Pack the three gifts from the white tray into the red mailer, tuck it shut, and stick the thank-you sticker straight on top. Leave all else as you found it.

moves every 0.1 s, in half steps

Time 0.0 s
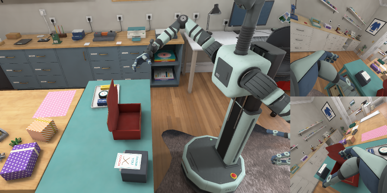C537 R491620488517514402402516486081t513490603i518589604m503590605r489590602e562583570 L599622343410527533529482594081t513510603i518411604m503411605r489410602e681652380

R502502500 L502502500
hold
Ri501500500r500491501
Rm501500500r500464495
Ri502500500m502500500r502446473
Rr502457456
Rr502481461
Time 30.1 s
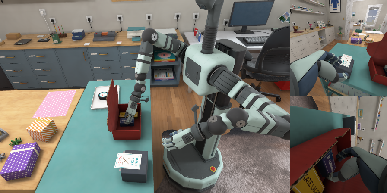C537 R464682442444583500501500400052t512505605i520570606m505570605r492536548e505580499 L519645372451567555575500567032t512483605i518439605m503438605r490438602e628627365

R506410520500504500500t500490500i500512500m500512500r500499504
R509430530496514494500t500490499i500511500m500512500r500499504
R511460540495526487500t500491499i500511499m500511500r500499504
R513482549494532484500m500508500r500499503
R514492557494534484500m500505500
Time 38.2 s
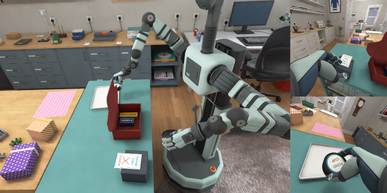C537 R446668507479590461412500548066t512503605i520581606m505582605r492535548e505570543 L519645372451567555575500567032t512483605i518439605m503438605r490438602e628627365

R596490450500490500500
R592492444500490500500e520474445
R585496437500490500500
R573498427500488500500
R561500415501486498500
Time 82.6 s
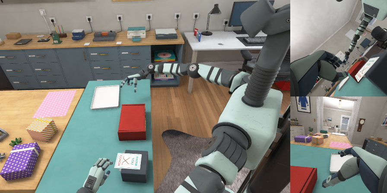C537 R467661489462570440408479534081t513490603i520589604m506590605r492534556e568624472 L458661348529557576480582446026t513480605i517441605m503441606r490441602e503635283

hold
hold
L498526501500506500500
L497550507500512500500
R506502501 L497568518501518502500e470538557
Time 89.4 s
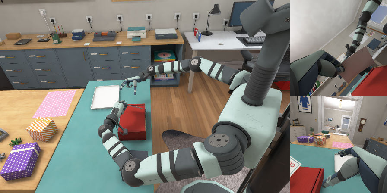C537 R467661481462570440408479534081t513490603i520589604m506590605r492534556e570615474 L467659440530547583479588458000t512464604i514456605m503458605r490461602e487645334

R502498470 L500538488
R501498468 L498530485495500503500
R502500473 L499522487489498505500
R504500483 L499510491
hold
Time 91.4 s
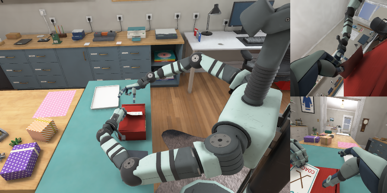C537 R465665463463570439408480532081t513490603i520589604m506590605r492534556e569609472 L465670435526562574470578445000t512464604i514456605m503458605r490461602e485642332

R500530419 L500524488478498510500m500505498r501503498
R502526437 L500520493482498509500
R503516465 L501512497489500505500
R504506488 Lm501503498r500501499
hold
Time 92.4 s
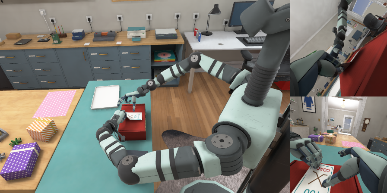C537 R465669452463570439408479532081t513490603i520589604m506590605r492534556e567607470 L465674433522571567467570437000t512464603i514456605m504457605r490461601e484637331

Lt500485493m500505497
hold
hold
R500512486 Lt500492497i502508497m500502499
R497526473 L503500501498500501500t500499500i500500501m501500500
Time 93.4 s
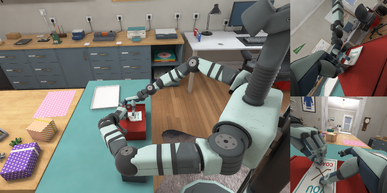C537 R464676450463570439408480532081t522490603i520589604m506590605r492534556e564613468 L466673434513587547464548420000t511466604i514453605m503455605r490459601e482627333

L499504503471498507500t501511500i500491500m500489500r500487501
Rt488500500 L496504498479496501500t502513500i502493500m500491500
Rt486500500 L496500493489496498500t502511500i503496500r500492501
Rt483500499 L493500485495498496500t501508500
Rt481500499 L492498479498498497500t499506500i502500500r500498500
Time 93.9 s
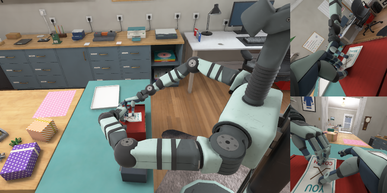C537 R464677449464570438407481532081t525489603i520589604m506590605r492534556e564613468 L465674432513593535466537414021t514479604i516446605m503445605r490446602e482621337

Rt480501499 L488496474t498504500
Rt479501499 L490498473501500497500t499498500
Rt478502499 L491498475507500496500t499495500
Rt477502499 L489496476513500494500
Rt476502498 L495498484
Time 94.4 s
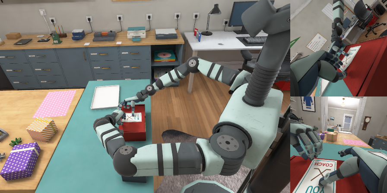C537 R464676448464570438407481533081t522488603i520589604m506590605r492534556e564613468 L462673425516590540468543416019t512477604i517446605m503445605r490445602e482622330

Rt473503498 L498500494504500500500
Rt471504497
Rt472504498
Rt472505497
Rt472505497
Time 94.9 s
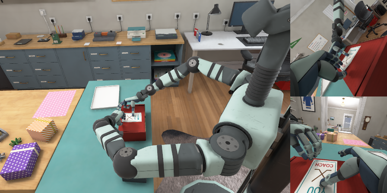C537 R464676448464570438407481533081t519488603i520589604m506590605r492534556e563613467 L462673425515590541468544416018t512477604i517446605m503445605r490445602e482623329

Rt471505497 L500502504
L499504506
Rt472506497
hold
Rt471506496
L499502503
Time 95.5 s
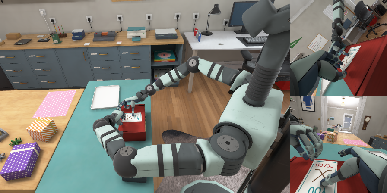C537 R464675447464570438407482533081t518488603i520589604m506590605r492534556e563612467 L462673425515590541468544416018t512477604i517446605m503445605r490445602e482623330

R506512506t471506496 L499488503t500504500i500495500m500495500r500495500
R506480506t470507496 L499458503t500508500i500491500m500491500r500492500
R525462513 L499432498t500511500i500489500m500489500r500489500
R561474518 L496420490t500509500i500490500m500491500r500491500
R574504519502498506500t508498502 L488422474e501466487
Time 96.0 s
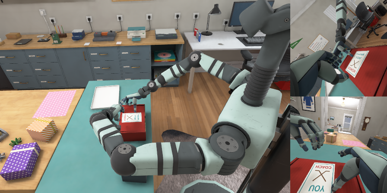C537 R469670450464571439407481533081t489495599i520589604m506590605r492534556e568604471 L460661425516590541468544416039t512487604i517435605m503434605r490434602e482616328

R546546509t518496504 L478434457
R513546499t519496503 L464450447
R504502483501498497500t511498501 L454458444
R501470457t506498500 L457464444
R502468421t504498500 L467466452
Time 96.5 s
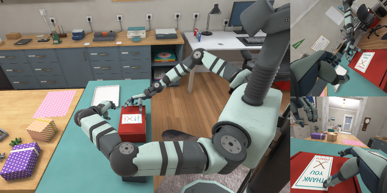C537 R475671448464571439407480531081t512490603i520589604m505590605r492534556e571602473 L451646412516590541468544416044t512489604i517432605m503432605r490432602e483609322

R507504417t502500500 L483474466
R506548454t499501500 L495488484
R502546489
R499488503
R479456501t495502501
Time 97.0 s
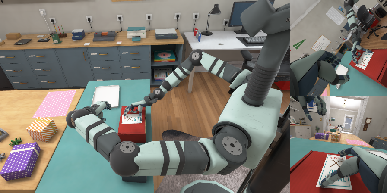C537 R475674437464570439407480532081t515489603i520589604m505590605r492534556e568602470 L448643408516590541468544416044t512489604i517432605m503432605r490432602e484606322

R437462498
R426504495t499500500
R456550497
R488546500
R502486503
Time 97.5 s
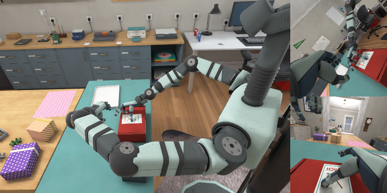C537 R463675437464570439407479531081t518488603i520589604m505590605r492534556e561609464 L448643407516590541468544416044t512489604i517432605m503432605r490432602e484606322

R483456499
R436464496
R425506494
R457552496
R492546505
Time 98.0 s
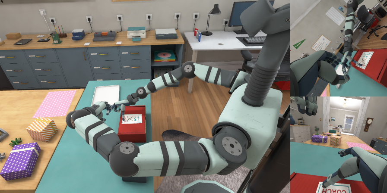C537 R451674436464571439407480531081t513489603i520589604m505590605r492534556e555616456 L448643407516590541468544416044t512489604i517432605m503432605r490432602e484606322

R505486516
R506458536t493501500
R499464572
R500508581t499500500
R502552548
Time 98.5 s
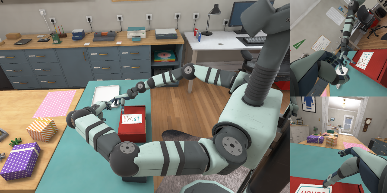C537 R450670449464571439407479531081t512490603i520589604m505590605r492534556e556620459 L448643407516590541468544416044t512489604i517432605m503432605r490432602e484606322

R506548513
R505492497
R515452498
R530418509t496500500
R557418523t499500500
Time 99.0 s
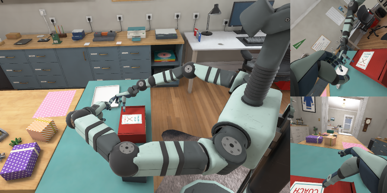C537 R452666451464571439407479531081t512490603i520589604m505590605r492534556e559614462 L448643407516590541468544416044t512489604i517432605m503432605r490432602e484606322

R584440532
R597458537e576428556
R601466540
R601466540
R601466540
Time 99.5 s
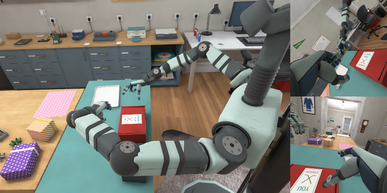C537 R477653461463570439408479532081t512490603i520589604m505590605r492534556e579593475 L448643408516590541468544416044t512489604i517432605m503432605r490432602e484606322

R596468536
R585472533
R563482524
R531492511
hold
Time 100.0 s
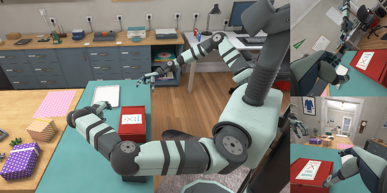C537 R495647468463570439408479532081t512490603i520589604m505590605r492534556e595586480 L449643408516590541468544416044t512489604i517432605m503432605r490432602e484606322

R500502500
hold
hold
hold
L505498497
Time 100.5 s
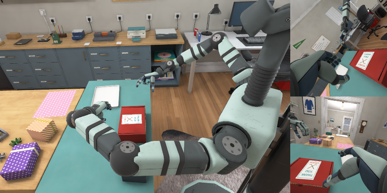C537 R495647468463570439407479532081t512490603i520589604m505590605r492534556e595586480 L448643407516590541468544416044t512489604i517432605m503432605r490432602e484606322

hold
L505500497
hold
hold
hold
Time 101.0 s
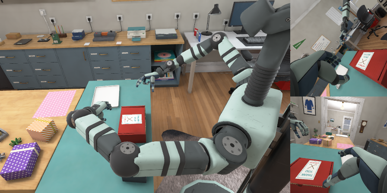C537 R495647468463570439407479532081t512490603i520589604m505590605r492534556e595586480 L449643407516590541468544416044t512489604i517432605m503432605r490432602e484606321

hold
hold
hold
hold
hold
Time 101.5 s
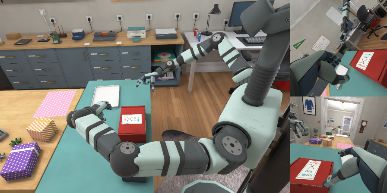C537 R495647468463570439407479532081t512490603i520589604m505590605r492534556e595586480 L449643407516590541468544416044t512489604i517432605m503432605r490432602e484606321

done
